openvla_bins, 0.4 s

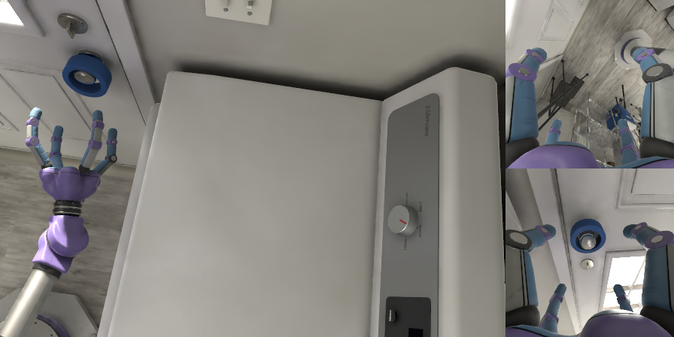R -413 -101 1066, 3 -98 20, -67 -17 -73, 165, tips 0 -92 179, 92 0 179, 0 92 179, -92 0 179. L -992 -178 740, -6 32 95, 95 32 -4, 195, tips 0 110 179, 110 0 179, 0 -110 179, -110 0 179. Camera 1876, 6 -32 -95

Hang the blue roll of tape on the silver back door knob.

done
